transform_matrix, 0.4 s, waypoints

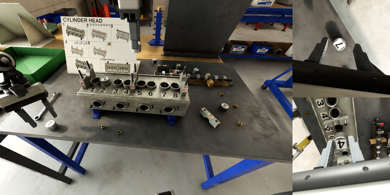R 505 -42 280, -1 -1 -100, 97 -26 0, 30. L 426 315 61, -30 -18 -94, -50 87 -1, 55. Base. Head -9 46. Camera 119 -12 432, 68 -11 -72, -16 -99 0
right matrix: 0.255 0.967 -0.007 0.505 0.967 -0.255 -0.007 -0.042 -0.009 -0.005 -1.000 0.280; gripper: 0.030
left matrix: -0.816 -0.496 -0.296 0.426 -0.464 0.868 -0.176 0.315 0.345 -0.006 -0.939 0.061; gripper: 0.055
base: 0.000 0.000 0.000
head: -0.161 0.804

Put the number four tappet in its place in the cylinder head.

right matrix: 0.254 0.967 -0.004 0.501 0.967 -0.254 -0.003 -0.005 -0.004 -0.003 -1.000 0.200; gripper: 0.020
left matrix: -0.817 -0.496 -0.294 0.426 -0.465 0.868 -0.174 0.315 0.341 -0.006 -0.940 0.052
